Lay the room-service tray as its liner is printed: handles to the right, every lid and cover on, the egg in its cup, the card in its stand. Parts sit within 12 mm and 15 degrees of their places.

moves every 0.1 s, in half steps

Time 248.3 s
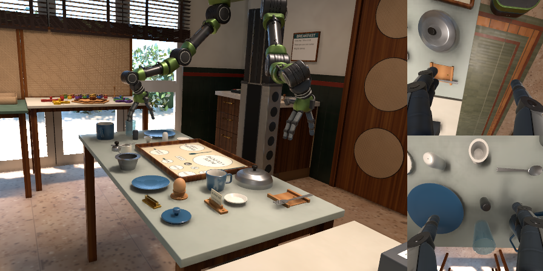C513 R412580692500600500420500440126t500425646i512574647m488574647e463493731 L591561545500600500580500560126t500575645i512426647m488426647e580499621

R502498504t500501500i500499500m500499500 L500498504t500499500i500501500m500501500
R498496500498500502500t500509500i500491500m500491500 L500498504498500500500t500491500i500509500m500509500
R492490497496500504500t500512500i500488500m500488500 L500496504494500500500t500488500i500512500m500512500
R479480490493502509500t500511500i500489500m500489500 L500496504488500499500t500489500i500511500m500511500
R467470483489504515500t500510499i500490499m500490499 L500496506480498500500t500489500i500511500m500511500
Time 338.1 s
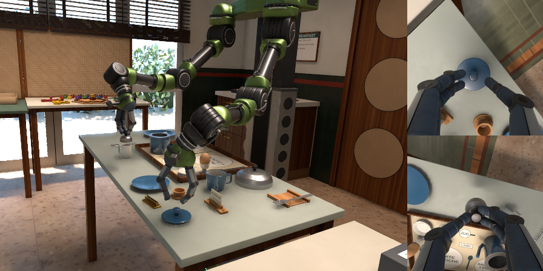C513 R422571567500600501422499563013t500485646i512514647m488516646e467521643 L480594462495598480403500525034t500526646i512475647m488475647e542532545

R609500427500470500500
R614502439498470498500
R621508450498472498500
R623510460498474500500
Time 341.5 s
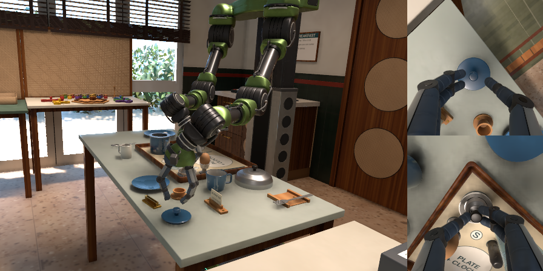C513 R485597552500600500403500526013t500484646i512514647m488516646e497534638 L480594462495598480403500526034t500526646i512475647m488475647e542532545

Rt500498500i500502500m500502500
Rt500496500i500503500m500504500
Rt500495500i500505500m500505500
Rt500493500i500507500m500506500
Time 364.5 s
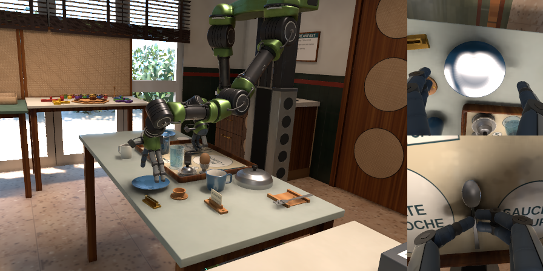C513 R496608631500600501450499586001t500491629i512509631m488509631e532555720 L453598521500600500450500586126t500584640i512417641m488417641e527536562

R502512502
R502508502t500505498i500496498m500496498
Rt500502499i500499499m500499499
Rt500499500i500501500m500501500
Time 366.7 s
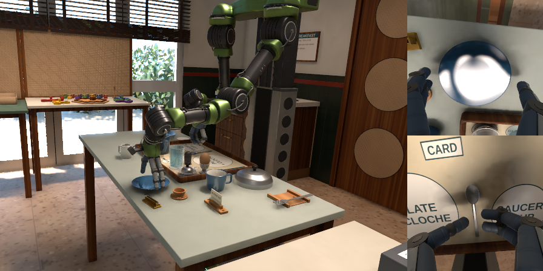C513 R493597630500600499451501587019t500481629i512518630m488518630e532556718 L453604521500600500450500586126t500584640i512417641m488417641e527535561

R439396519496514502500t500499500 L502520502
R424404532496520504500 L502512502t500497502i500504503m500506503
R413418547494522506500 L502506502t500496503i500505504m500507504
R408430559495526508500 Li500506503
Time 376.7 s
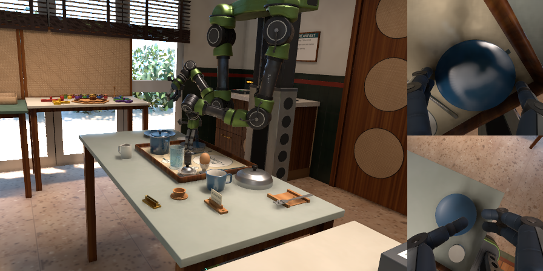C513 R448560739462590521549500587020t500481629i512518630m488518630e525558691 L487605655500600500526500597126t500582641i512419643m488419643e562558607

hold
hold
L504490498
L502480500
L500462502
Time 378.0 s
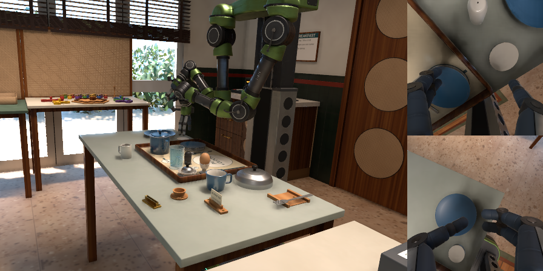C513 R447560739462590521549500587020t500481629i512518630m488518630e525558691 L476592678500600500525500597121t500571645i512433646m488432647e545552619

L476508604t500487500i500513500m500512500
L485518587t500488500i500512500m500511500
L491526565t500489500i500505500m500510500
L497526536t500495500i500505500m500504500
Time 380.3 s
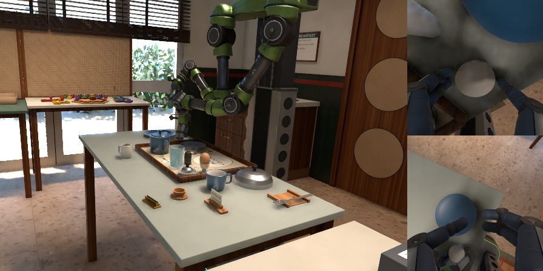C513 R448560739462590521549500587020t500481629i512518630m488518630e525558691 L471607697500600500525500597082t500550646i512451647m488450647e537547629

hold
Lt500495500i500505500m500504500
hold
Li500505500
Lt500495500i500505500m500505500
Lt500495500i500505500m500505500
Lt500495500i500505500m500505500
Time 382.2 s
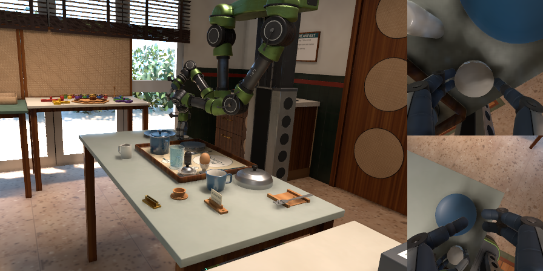C513 R447560739462590521549500587020t500481629i512518630m488518630e525558691 L471604697500600500525500597067t500541646i512458647m488457647e537547629

L480408479502494500500
L473398458502490500500
L465400433500484500500
L461412413500480500500
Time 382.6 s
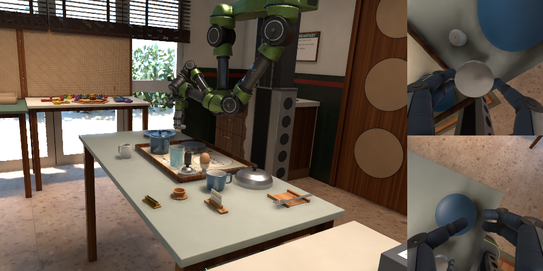C513 R448560739462590521549500587020t500481629i512518630m488518630e525558691 L466587691500600501520499598067t500541646i512458647m488457647e535546627

L460428395498478498500
L461444385498476498500
L464456376498474500500
L468466374498472500500
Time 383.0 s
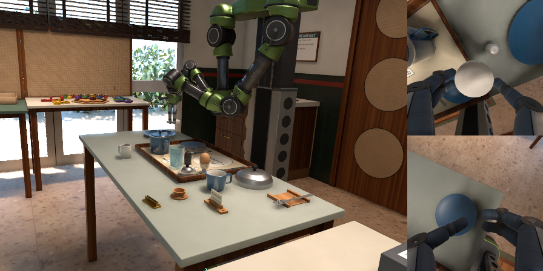C513 R447560739462590521549500587020t500481629i512518630m488518630e525558691 L458575668500600501503499600066t500541646i512458647m488458647e533547620

L474474370498472500500
L480482369498472500500
L486488367498470500500
L490490366498470500500
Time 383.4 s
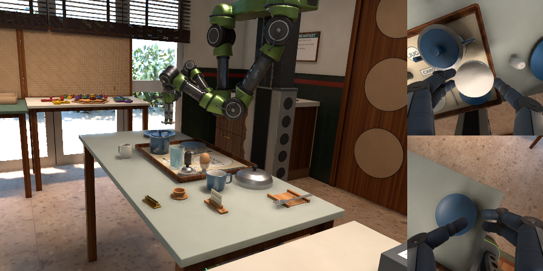C513 R448560739462590521549500587020t500481629i512518630m488518630e525558691 L454572648500600500487500599066t500541646i512458647m488458647e535549612

L497494364498470500500
L503496363498470500500
L510498365500470500500
L516498366500468500500
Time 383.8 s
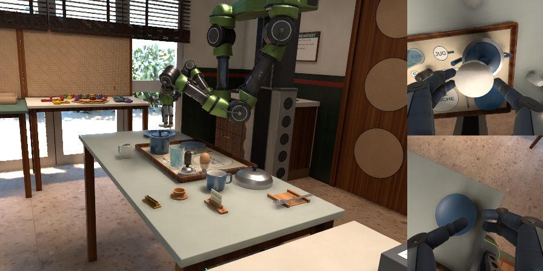C513 R448560739462590521549500587020t500481629i512518630m488518630e525558691 L454572621500600501467499594066t500541646i512458647m488458647e538551604

L524500366498468500500
L532500367498468500500
L538500369498468500500
L544502372498468500500
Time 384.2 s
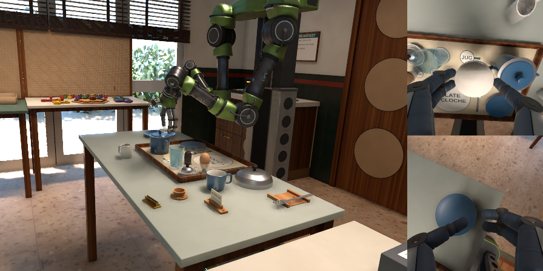C513 R448560739462590521549500587020t500481629i512518630m488518630e525558691 L459572600500600501451500587066t500541646i512458647m488458647e544554597

L551502378498468500500
L555504385498468500500
L552506402498472500500
L546508422498476500500
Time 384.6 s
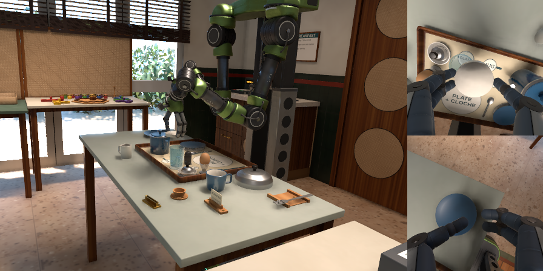C513 R448560739462590521549500587020t500481629i512518630m488518630e525558691 L468573577500600500433500575066t500541646i512458647m488458647e551555593

L532510449498484498500
L520510470
L511508487500496500500
L506504496500498500500
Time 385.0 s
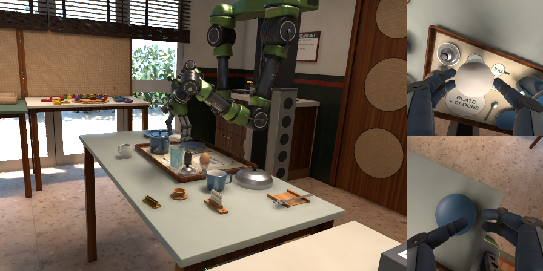C513 R448560739462590521549500587020t500481629i512518630m488518630e525558691 L472575572500600500429500571066t500541646i512458647m488458647e554556593

hold
L502500500
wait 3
L502504504494500506500
L505508508489500511500
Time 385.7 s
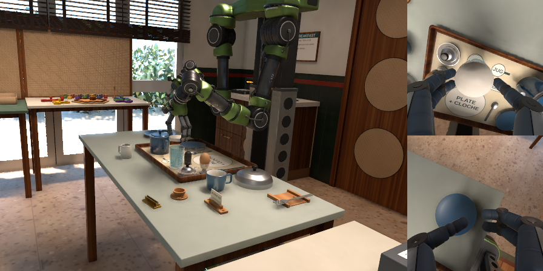C513 R448560739462590521549500587020t500481629i512518630m488518630e525558691 L472575572500600499429500570066t500541646i512458647m488458647e555556593

L509518509483500517500
L509524509479500520500
L508528505485500515500
L504526504
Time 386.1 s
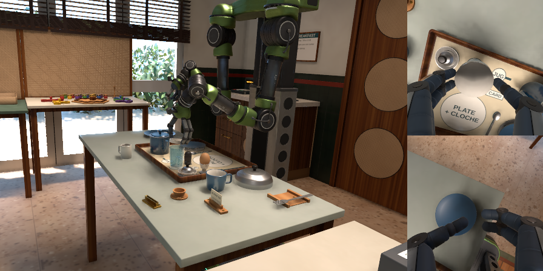C513 R448560739462590521549500587020t500481629i512518630m488518630e525558691 L473579573489599489429500570066t500541646i512458647m488458647e564558598

L502524500
L500522498
L500516496
L498510496502500498500
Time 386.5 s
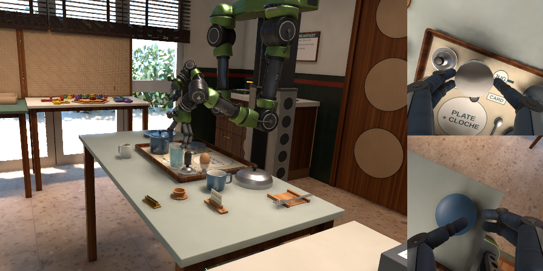C513 R447560739462590521549500587020t500481629i512518630m488518630e525558691 L472583573489599488429500570066t500541646i512458647m488458647e566558599

L498508496508500493500
L496508494513500487500
L496508494517500483500
L498508496519500482500
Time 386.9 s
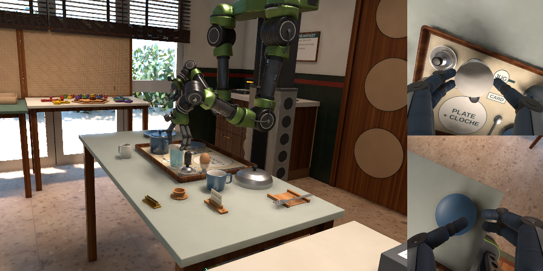C513 R448560739462590521549500587020t500481629i512518630m488518630e525558691 L472585572495600494429500570066t500541646i512458647m488458647e561557596

Lt500499500i500501500
L502502500t500501500i500499500m500499500
Lt500503500i500498500m500497500
Lt500504500i500496500m500496500
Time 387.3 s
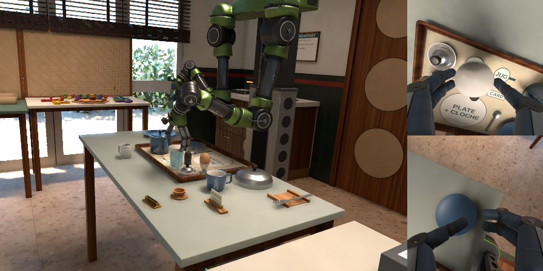C513 R448560739462590521549500587020t500481629i512518630m488518630e525558691 L472586572500600500429500570068t500542646i512457647m488457647e558557595

Lt500505500i500495500m500495500
L502500500t500506500
hold
hold
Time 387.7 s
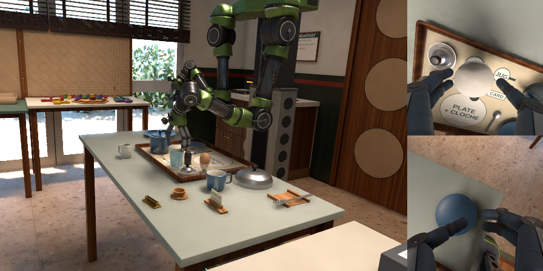C513 R448560739462590521549500587020t500481629i512518630m488518630e525558691 L472586572500600500429500570079t500549646i512453647m488452647e558557595

hold
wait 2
R494502494 L502490500
R485504487500496498500 L502482500
R468508470498492496500 L507468491
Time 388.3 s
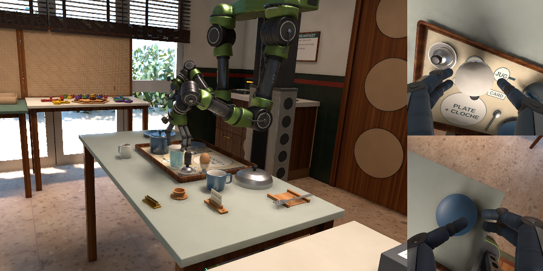C513 R446560738462590521548500588020t500481629i512518630m488518630e525558691 L472585572500600500429500570080t500549646i512453647m488452647e558557595

R452512456496488494500 L515462481498498502500t500496500i500504500m500504500
R437516435493484492500 L531464457496498502500t500488500i500512500m500512500
R425518416491480493500 L545472434494496504500i500512500
R424518402491478491500 L559480413492494507500t500488500i500512500m500512500
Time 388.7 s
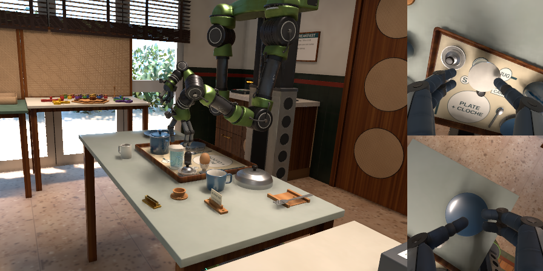C513 R436563728465593515540501591020t500481629i512518630m488518630e522558695 L476579565498600498428500569063t500541646i512461647m488461647e558557593

R427518391491478491500 L567484403489490511500t500488500i500512500m500512500
R435516387493478490500 L568486398485488513500t500488500i500512500m500512500
R443516382495478490500 L570486398483488513500t500488500i500512500m500512500
R450514377495478492500 L570486398481486514500t500498500i500502500m500502500
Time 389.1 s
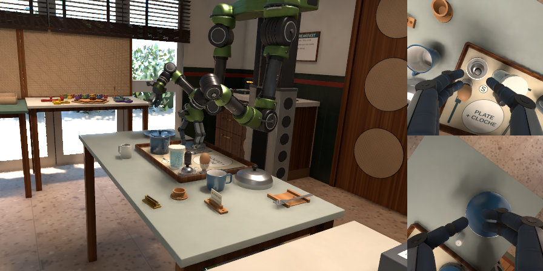C513 R423566708470595507528502596020t500481629i512518630m488518630e515559699 L487576548491599490424500565036t500527646i512474647m488473647e564558593

R458512373495480492500 L570486396479486514500t500498499i500502499m500502499
R468510370495480492500 L570488398479484514500t500499500i500501500m500501500
R476510369495480490500 L570488396479486514500t500496500i500503500m500503500
R484510369497480490500 L570488398479486514500t500497500i500502500
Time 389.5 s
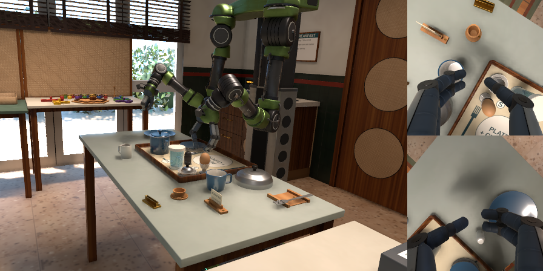C513 R417569685475597502516503599020t500481629i512518630m488518630e509558698 L499574529484596477418500558032t500525646i512476646m488476647e568558594

R492508368497482492500 L568488398481488512500t500497500i500503500m500503500
R500508368497482492500 L567488403485488509500i500501500m500502500
R508506367497482492500 L563490407487490507500i500501500
R516506368497482492500 L554494420490494505500i500501500m500501500
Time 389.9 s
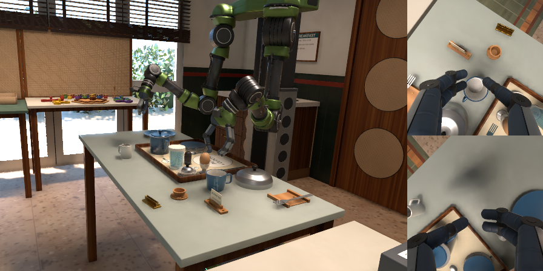C513 R416571661480598499505502600020t500481629i512518630m488518630e502557695 L511572511479592467414500552027t500522645i512478646m488478647e569558591

R522504368500482494500 L543502436492496503500
R530504371500482494500 L529508460
R536504373500482494500 L516510479496498500500
R544502376500484494500 L507508491
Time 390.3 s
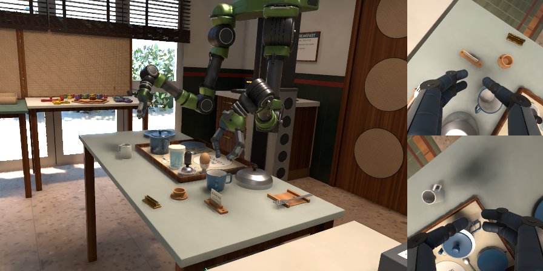C513 R421572637485599497494502600020t500481629i512518630m488518630e498556689 L516573501479591463414500550026t500522645i512479646m488479647e569557588

R551502378500484494500
R559502381500484494500
R563502383500484494500
R569500386500484494500
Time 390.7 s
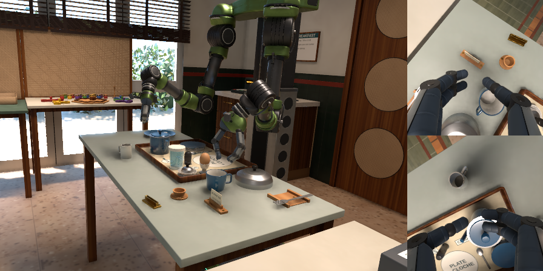C513 R430572615489599497485501599020t500481629i512518630m488518630e497554681 L517574501479590463413501550026t500522645i512479646m488479647e569557588

R576500390502484494500
R580498393502484494500
R584500399502484494500
R591500403500484496500
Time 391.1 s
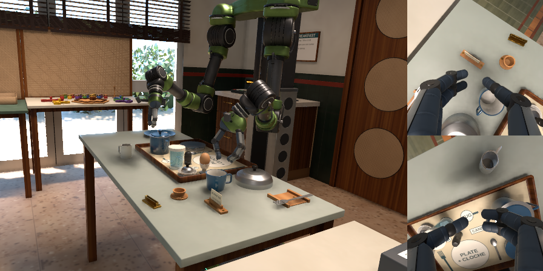C513 R444572596492600498475500597020t500481629i512518630m488518630e497552673 L517574501479590463413501550026t500522645i512479646m488479647e569557588

R595500408500484496500
R601498412500486496500
R604498418502486496500
R608498421502486496500
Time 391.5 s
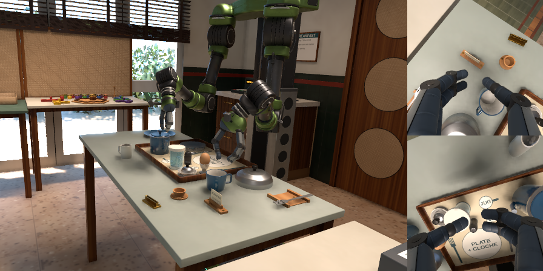C513 R462573579495600498466500594020t500481629i512518630m488518630e499551665 L517574501479590463413501550026t500522645i512479646m488479647e569557588

R611498427502484496500
R615498433502484496500
R618498439502486496500
R618500445500486496500
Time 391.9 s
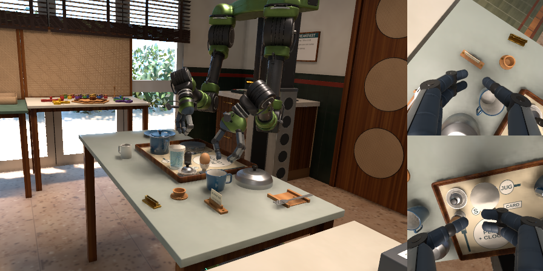C513 R482573566497600500457499590020t500481629i512518630m488518630e504549658 L517574501479590463413501550026t500522645i512479646m488479647e569557588

R615500453500488496500
R601502462500488496500
R584500471502490498500
R559502483
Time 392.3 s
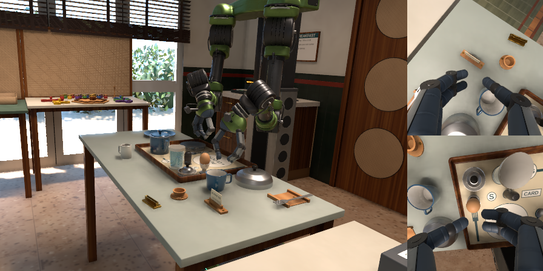C513 R501573559499600500451499587020t500481629i512518630m488518630e509547653 L517574501479590463413500550026t500522645i512479646m488479647e569557588

R537502491500496498500
R520504498
hold
hold
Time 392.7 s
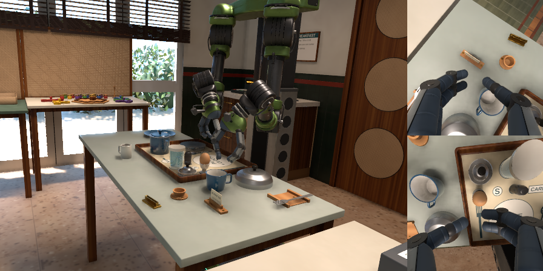C513 R506574557500600500449499586020t500481629i512518630m488518630e511547652 L517574501479590463413500550026t500522645i512479646m488479647e569557588

R500498502
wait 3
L500498504
L498496506
hold
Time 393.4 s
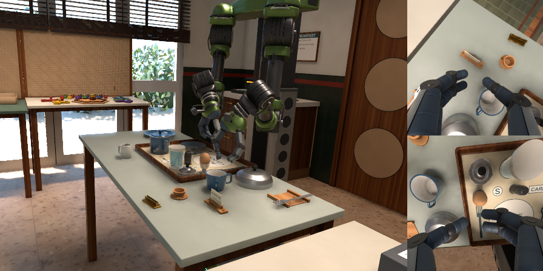C513 R506574557500600500449500586020t500481629i512518630m488518630e511547652 L517574501479590463413500550026t500522645i512479646m488479647e569557588

hold
hold
hold
R500490504e500490498 L502490502e500490500
R500474504e500474498 L502474502e500476500
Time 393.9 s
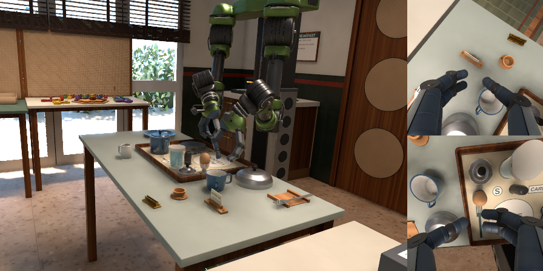C513 R505573557500600500449499586020t500481629i512518630m488518630e511546652 L517573501479590463413500550026t500522645i512479646m488479647e569557588

R500454504e500458498 L500454504e500460498
R502440502e500448496 L500438504e498450496
R502436502e500446494 L500436504e498448494
R502442502e500446496 L500440502e500448496
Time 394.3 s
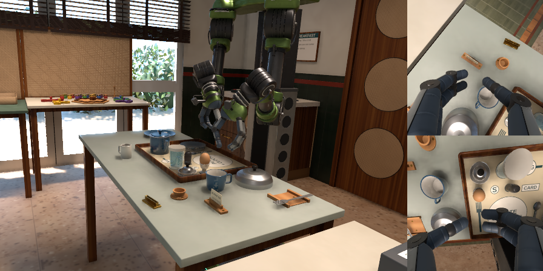C513 R506564557500600500449500586020t500481629i512518630m488518630e511538652 L517564501479590463413501550026t500522645i512479646m488479647e569549588

R500446502e500448498 L500446502e500448498
R500448502e500448500 L500448502e500448500
R500456504e500450502 L500456502e502450504
R500472504e500462502 L502472504e502462504
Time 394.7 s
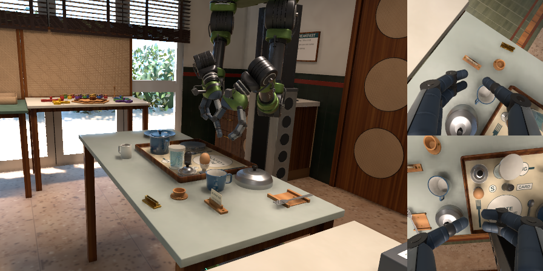C513 R506554557500600500449500586020t500481629i512518630m488518630e511529652 L516554501479590463413500550026t500522645i512479646m488479647e569540588

hold
hold
L500498502
hold
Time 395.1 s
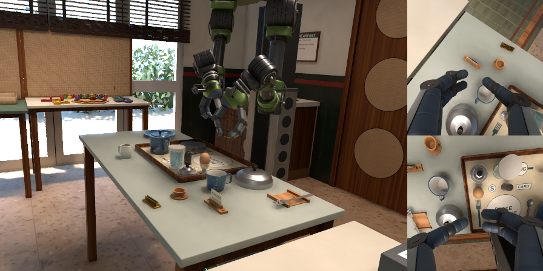C513 R505554557500600500449500586020t500481629i512518630m488518630e511527652 L517554501479590463413500550026t500522645i512479646m488479647e569538588

hold
hold
B499503500
B497509500
B494518500
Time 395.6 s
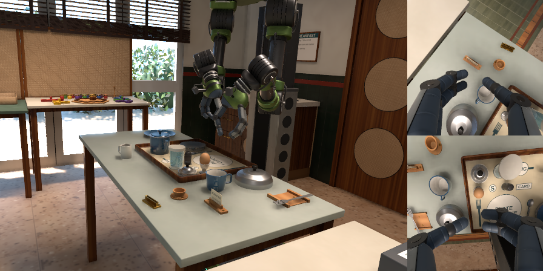C513 R506554557500600500449500586020t500481629i512518630m488518630e512527651 L517554501479590463413501550026t500522645i512479646m488479647e571538587

B491527500
B488535500
B485542499
B483548499
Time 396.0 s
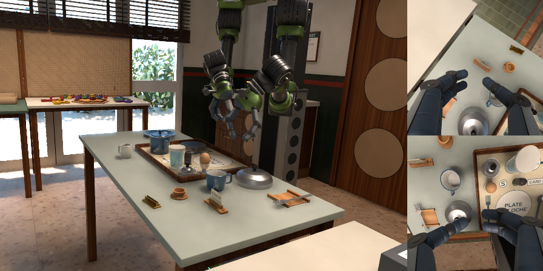C513 R518554547500600500449500586020t500481629i512518630m488518630e523527642 L529554491479590463413501550026t500522645i512479646m488479647e582538578

B482553499
B481556500
B480559500
B479560500
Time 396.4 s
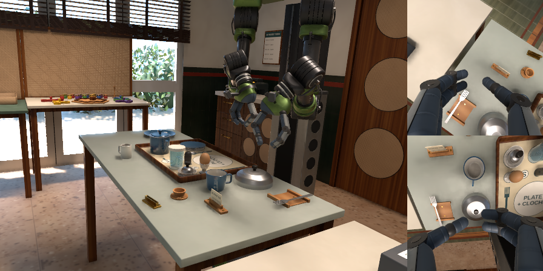C513 R537554530500600500450500586020t500481629i512518630m488518630e542527625 L547554474479590463413501550026t500522645i512479646m488479647e601538561

B479560499
B480558499
B481556499
B482552500
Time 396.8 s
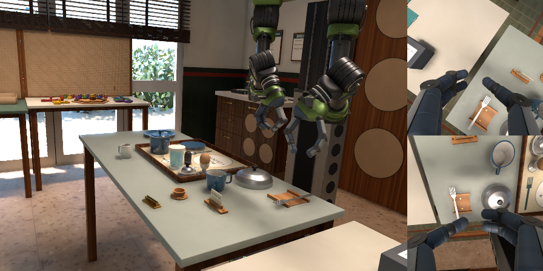C513 R554554514500600500450499586020t500481629i512518630m488518630e562527608 L565554459479590463414500550026t500522645i512479646m488479647e620538544

B483547500
B486541500
B488534500
B491526500
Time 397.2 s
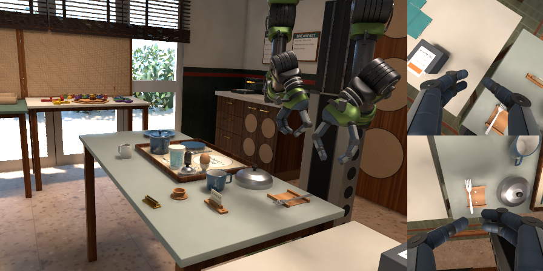C513 R571554500500600500450499586020t500481629i512518630m488518630e576527596 L582554444479590463414500550026t500522645i512479646m488479647e635538531

B494518500
B497509500
hold
hold
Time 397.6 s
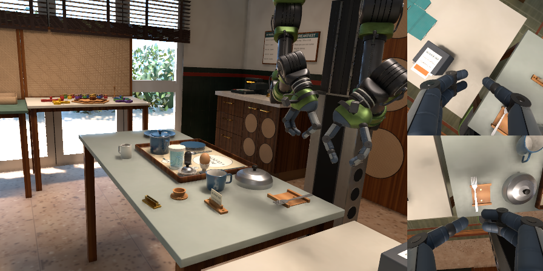C513 R575554497500600501450499586020t500481629i512518630m488518630e580527592 L586554441479590463414500550026t500522645i512479646m488479647e639538528

hold
hold
hold
R504506500
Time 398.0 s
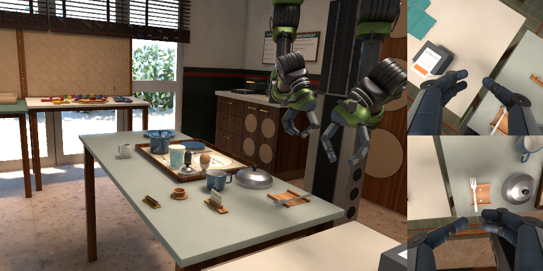C513 R574554497500600500450500586020t500481629i512518630m488518630e580527592 L585554441479590463414501550026t500522645i512479646m488479647e639538528

R502516502
R502536506
R504554506
R506576504
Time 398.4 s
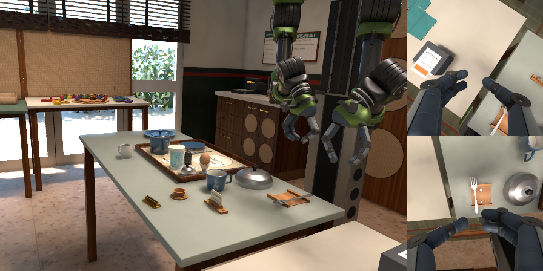C513 R575559497500600501450499586020t500481629i512518630m488518630e581528594 L585554441479590463414500550026t500522645i512479646m488479647e639538528

R506594502 L500498504
R506610502
R504616502
R502612502
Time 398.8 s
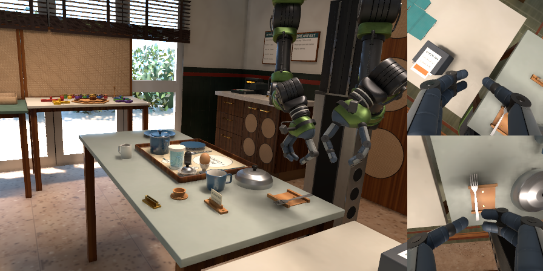C513 R576575497500600501450499586020t500481629i512518630m488518630e582529597 L585554441479590463414500550026t500522645i512479646m488479647e639538528

R500604504
R500588504
R500570504
R500546502
